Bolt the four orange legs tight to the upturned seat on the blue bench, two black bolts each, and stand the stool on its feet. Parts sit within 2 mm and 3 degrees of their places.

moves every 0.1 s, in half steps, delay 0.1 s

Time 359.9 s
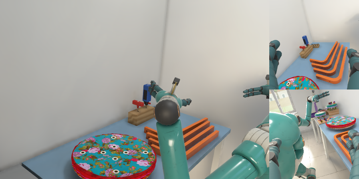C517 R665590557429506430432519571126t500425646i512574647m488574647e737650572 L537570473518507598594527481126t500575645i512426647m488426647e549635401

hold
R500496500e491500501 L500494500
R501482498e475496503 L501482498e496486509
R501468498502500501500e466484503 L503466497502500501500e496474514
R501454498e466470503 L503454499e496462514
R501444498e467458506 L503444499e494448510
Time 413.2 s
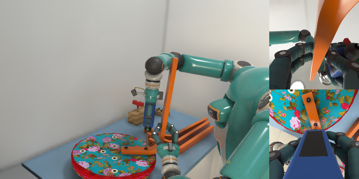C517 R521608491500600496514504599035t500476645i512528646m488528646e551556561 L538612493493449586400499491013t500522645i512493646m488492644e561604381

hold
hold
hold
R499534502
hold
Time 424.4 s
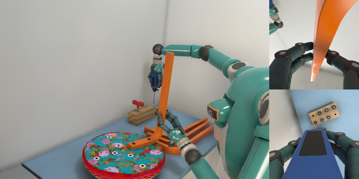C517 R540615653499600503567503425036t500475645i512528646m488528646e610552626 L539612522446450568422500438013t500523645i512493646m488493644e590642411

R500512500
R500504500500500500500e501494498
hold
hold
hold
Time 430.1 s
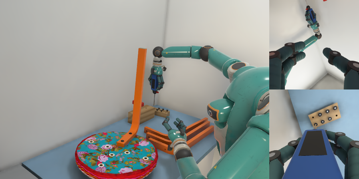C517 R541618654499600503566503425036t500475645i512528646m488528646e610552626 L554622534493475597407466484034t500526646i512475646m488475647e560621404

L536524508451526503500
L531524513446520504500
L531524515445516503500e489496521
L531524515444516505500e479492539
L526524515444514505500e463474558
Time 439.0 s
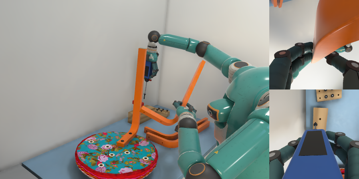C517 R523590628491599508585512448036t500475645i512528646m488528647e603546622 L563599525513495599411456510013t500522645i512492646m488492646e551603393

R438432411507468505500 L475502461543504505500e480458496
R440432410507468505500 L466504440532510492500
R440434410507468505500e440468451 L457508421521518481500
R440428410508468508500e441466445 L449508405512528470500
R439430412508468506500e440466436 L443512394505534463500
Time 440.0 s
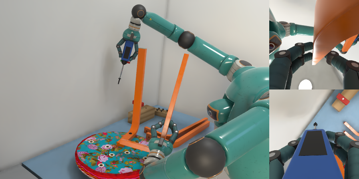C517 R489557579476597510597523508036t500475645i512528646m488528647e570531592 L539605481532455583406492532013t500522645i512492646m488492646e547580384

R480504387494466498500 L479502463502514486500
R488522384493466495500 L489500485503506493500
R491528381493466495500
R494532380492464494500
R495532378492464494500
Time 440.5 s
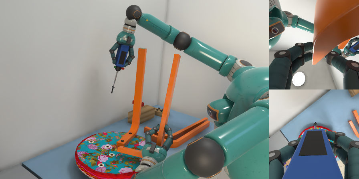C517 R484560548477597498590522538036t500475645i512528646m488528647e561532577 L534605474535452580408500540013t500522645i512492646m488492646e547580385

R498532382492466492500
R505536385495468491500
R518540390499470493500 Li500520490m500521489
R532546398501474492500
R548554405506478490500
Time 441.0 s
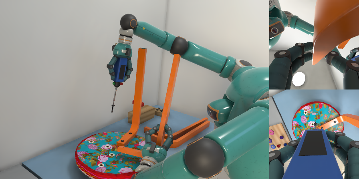C517 R485571516487598488576518563036t500475645i512528646m488528647e554537560 L534605474535451580408500540013t500522645i512492646m488492646e547581385

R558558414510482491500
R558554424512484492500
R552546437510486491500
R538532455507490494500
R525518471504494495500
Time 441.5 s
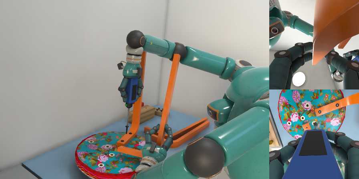C517 R500586495497600495566506575036t500475645i512528646m488528647e551543551 L534605474535451580408500540013t500522645i512492646m488492646e547581385

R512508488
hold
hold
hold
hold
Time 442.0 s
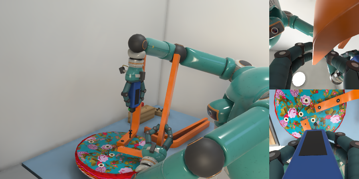C517 R502588492498600496565504576036t500475645i512528646m488528647e551544549 L534605474535451580408500540013t500522645i512492646m488492646e547581385

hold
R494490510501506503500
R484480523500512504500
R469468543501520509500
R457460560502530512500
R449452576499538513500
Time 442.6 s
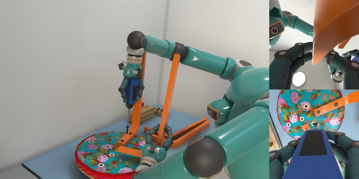C517 R498584497495600497571506570036t500475645i512528646m488528647e552542551 L534605474535451580408500540013t500522645i512492646m488492646e547581385

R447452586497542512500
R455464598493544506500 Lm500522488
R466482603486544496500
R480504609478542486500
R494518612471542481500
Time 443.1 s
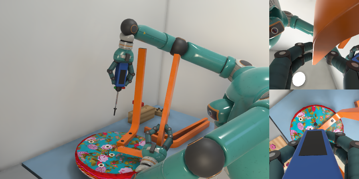C517 R486575522488599496592513537036t500475645i512528646m488528647e554538561 L534605474535451580408500540013t500522645i512492646m488492646e547581385

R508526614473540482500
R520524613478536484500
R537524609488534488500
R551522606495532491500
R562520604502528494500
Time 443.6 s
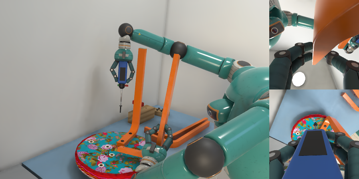C517 R490581552497597477600503500036t500475645i512528646m488528647e560545584 L534605474535451580408500540013t500522645i512492646m488492646e547580385

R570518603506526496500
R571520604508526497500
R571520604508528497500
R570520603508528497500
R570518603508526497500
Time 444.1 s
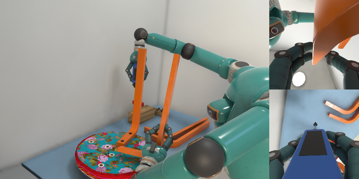C517 R509587581495598482596500473036t500475645i512528646m488528647e580548610 L534605474535451580408500540013t500522645i512492646m488492646e547581385

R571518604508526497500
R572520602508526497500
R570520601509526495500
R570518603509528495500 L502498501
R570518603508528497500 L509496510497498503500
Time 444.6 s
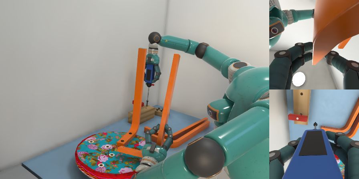C517 R528593609495599491587500450036t500475645i512528646m488528647e604548623 L534605474535451580408500540013t500522645i512492646m488492646e547581385

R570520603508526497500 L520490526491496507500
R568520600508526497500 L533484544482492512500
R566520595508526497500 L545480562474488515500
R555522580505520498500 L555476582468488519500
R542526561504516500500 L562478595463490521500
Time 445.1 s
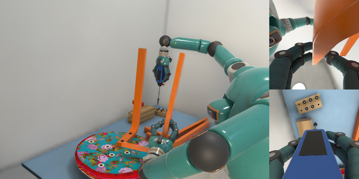C517 R547599636497600499571502430036t500475645i512528646m488528647e623545626 L541603484533465588406498535013t500522645i512492646m488492646e548574382

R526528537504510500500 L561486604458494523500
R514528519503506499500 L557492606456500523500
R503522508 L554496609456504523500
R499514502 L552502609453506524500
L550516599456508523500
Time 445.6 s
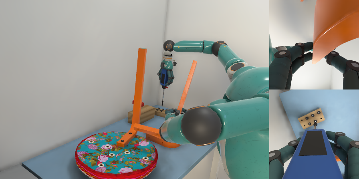C517 R554607646497600502564503424036t500475645i512528646m488528647e627544627 L558600512534508594406492534013t500522645i512492646m488492646e541560391

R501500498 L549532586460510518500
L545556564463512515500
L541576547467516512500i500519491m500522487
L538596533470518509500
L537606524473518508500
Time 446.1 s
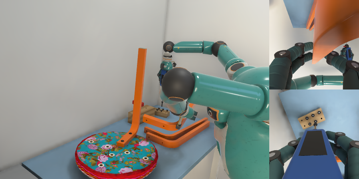C517 R554608646497600502564503424036t500475645i512528646m488528647e627545627 L572614532540547579413492548013t500522645i512492646m488492646e532545425

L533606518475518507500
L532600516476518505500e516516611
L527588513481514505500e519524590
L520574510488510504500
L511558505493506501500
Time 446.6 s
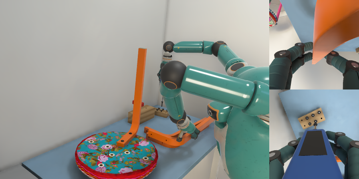C517 R554608646497600502565503424036t500475645i512528646m488528647e627544627 L582642537548565559423500563013t500522645i512492646m488492645e535548456

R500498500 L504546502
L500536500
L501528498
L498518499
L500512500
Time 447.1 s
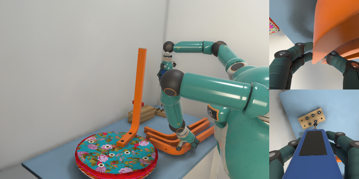C517 R554608646497600502565503424036t500475645i512528646m488528647e627545627 L584655538550567555424502565013t500522645i512492646m488492645e537557462

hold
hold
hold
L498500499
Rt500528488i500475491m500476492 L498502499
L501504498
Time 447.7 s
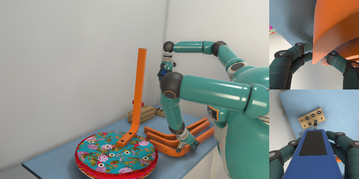C517 R554608646497600502565503424036t500475645i512528646m488528647e627545627 L583657538549567555424502565013t500522645i512492646m488492645e537558462

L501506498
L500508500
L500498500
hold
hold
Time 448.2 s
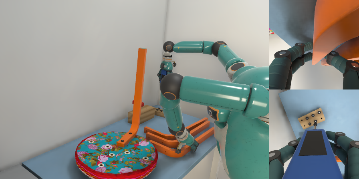C517 R554608646497600502565503424036t500475645i512528646m488528647e627545627 L583658538549567555424502565013t500522645i512492646m488492645e537559462

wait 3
Lt500474488i500518492
L500500500t500487496i500509497m500511495
Lt500501500i500501500m500500501
Lt500502500i500499500m500499500
Lt500502500i500497500m500497500
Lt500503499i500496499m500496499
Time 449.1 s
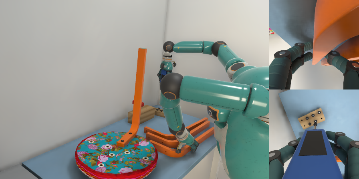C517 R554608646497600502565503424036t500475645i512528646m488528647e627544627 L583658538549567555424502565017t500524645i512491647m488491646e537559462

Lt500507500i500487500m500487500
Li500486500m500487500
Lt500502501m500489501
Lt500498501
Lt500495500
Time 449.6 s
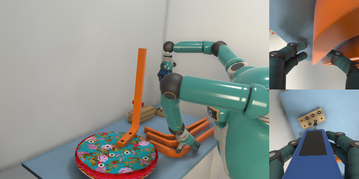C517 R554608646497600502565503424036t500475645i512528646m488528647e627545627 L583658538549567555424502565036t500531645i512477647m488478646e537559462

hold
hold
hold
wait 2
L500498500497500501500
L500490500497500503500
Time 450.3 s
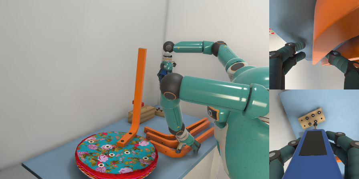C517 R554608646497600502565503424036t500475645i512528646m488528647e627545627 L583658538549567555424502565034t500526645i512475647m488475647e537559462

L500480500493498506500
L496470500489498511500
L496464500484498513500
L495462502478496517500
L497460503476496520500
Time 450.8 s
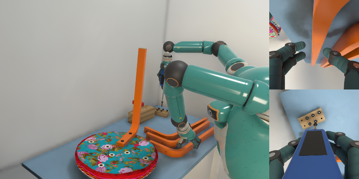C517 R554608646497600502565503424036t500475645i512528646m488528647e627545627 L583652538544575550423502564034t500526645i512475647m488475647e541546468

L496466500480496517500
L496476498484496513500
L498488499491498507500
hold
hold
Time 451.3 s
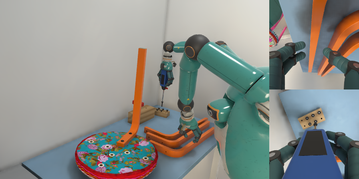C517 R554608646497600502565503424036t500475645i512528646m488528647e627545627 L582646537531588537421502561034t500526645i512475647m488475647e558526482

L503506503
L507514505
L510526506
L508534506
L506536502
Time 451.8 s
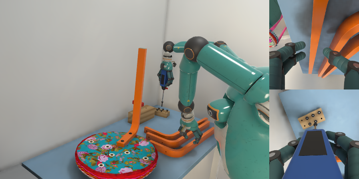C517 R554608646497600502565503424036t500475645i512528646m488528647e627545627 L583649538531588537421502561034t500526645i512475647m488475647e558530483

L502532501
L500530500
L501528498
L500520500
L500514500
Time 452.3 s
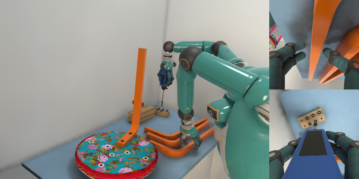C517 R554608646497600502565503424036t500475645i512528646m488528647e627544627 L584657539531588537421502561034t500526645i512475647m488475647e554539484

hold
hold
hold
Lt500495500i500505500m500505500
hold
Lt500495500i500505500m500505500
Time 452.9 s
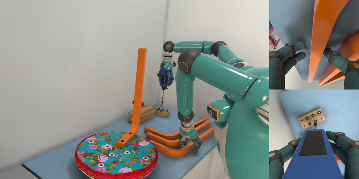C517 R554608646497600502564503424036t500475645i512528646m488528647e627544627 L584659539531588537421502561032t500525645i512476647m488476647e554541484

Lt500495500i500505500m500505500
Lt500495500i500505500m500505500
Lt500500501i500505500m500505500
Lt500501500i500505500m500505500
Li500505500m500501500
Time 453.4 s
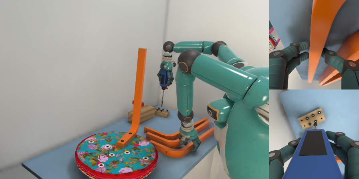C517 R554608646497600502565503424036t500475645i512528646m488528647e627545627 L584659539531588537421502561018t500519646i512484647m488484647e554541484

Li500505500
Lt500493498i500504498m500505498
Lt500482493i500511495m500513495
Lt500473487i500519491m500520491
Lt500477490i500516493m500517493
Lt500480491i500515493m500516493
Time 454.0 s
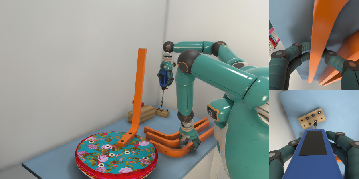C517 R554608646497600502565503424036t500475645i512528646m488528647e627545627 L584659539531588537421502561013t500518645i512487646m488487646e554541484

L500494500
L500486500
L500472500
L500456500503500499500
L496440498507500494500t500478489i500517492m500518492e492458468
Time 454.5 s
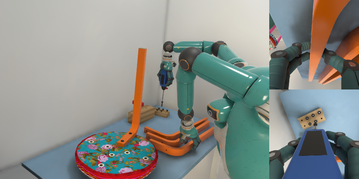C517 R554608646497600502565503424036t500475645i512528646m488528647e627545627 L584656539531588537421502561013t500517645i512487646m488487646e555538484

L492430494512498488500t500475487i500519491m500520491
L487428490522496479500t500472485i500521490m500522489
L485430489530496469500
L479434487537496463500t500473486m500522490
L478434486541496459500
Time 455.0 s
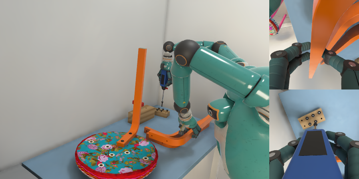C517 R554608646497600502565503424036t500475645i512528646m488528647e627545627 L581638538543575550420505560013t500517645i512488646m488487646e545532467

R498494495500498500500 L478436486542494457500e447568384
R490488487502496501500 L478436486542494457500
R476478475501492503500 L478438484543494460500
R461464458502488505500 L477436484543494460500
R449454442503482508500 L475436477541492463500
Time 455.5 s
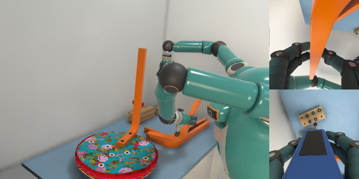C517 R551606643496600502567504426036t500475645i512528646m488528647e626545627 L575619535560530574420514559013t500517645i512488646m488487646e532548438

R437444428503478508500 L472434462543488470500
R429438420505476509500 L467432445541484480500
R426436417504474510500 L463430428540478488500
R428434418504474510500 L459430418539476495500
R427436420505474509500 L457436412536476498500
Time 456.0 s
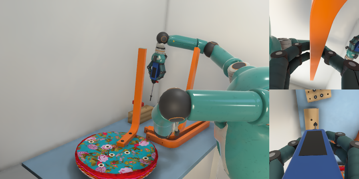C517 R534591624488599504580513442036t500475645i512528646m488528647e614546625 L565599523551485585416512553013t500517645i512488646m488487646e532561414

R427436420503474508500 L454454409531478498500
R427438420502476510500 L451478410528484496500
R427438420504476510500e428480459 L448506411523490497500
R427436420504474510500 L445534410517498496500
R427436420504474510500 L444552411512502496500
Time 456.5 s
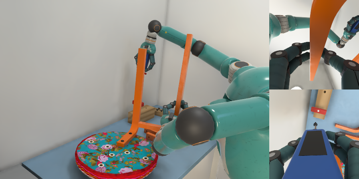C517 R513574602478597504590522463036t500475645i512528646m488528647e592544617 L550589498534461585408502538013t500517645i512488646m488487646e541564391

R427438420504474510500 L445560414508504497500
R427436420504476510500 L451554425508504497500
R429436420504476510500 L462542441505504498500
R432440419505474509500 L477528462503504499500
R436444419505474509500 L488516482503502499500
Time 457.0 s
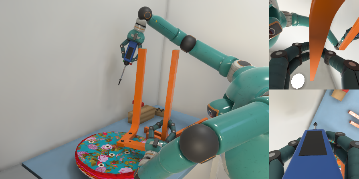C517 R492557581468595502594532487036t500475645i512528646m488528647e573536599 L536603477535453581408501540013t500517645i512487646m488487646e543574389

R448460413506474507500 L493506495
R463480407510472502500
R484504400512470496500
R501524394512470492500
R513538391514470488500
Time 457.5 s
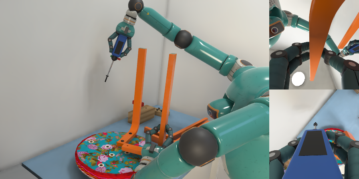C517 R479549556466594500593534514036t500475645i512528646m488528647e561530576 L534605474535451580409501541013t500517645i512487646m488487646e543576389

R519544387515468489500
R522548386516468487500
R523550388514468487500
R526552392511468485500
R534556397507468483500
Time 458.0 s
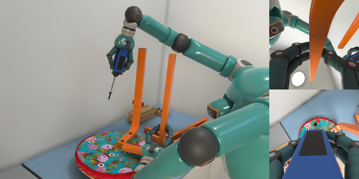C517 R484562526476597504587519545036t500475645i512528646m488528647e555533560 L534605474535451580409501541013t500517645i512487646m488487646e543576389

R543562408503470484500
R551566415496470483500 Lm500522489
R553566425494472482500
R549560436494476484500
R538546451495480487500
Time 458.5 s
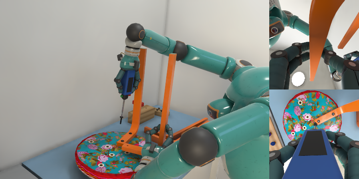C517 R496580500491600501572506569036t500475645i512528646m488528647e552542550 L534605474535451580409501541013t500517645i512487646m488487646e543576389

R527530466495486491500
R517514481496492494500
R508504492
R501500498500500500500
hold
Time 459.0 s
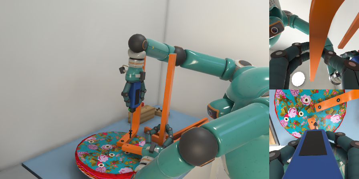C517 R502588492498600496564504576036t500475645i512528646m488528647e551547548 L534605474535451580409501541013t500517645i512487646m488487646e543576389

hold
R500502500 L502504501
R496508498 L502508501502500501500
R494518493 L503514499504502502500
R493526491 L504518500506502502500
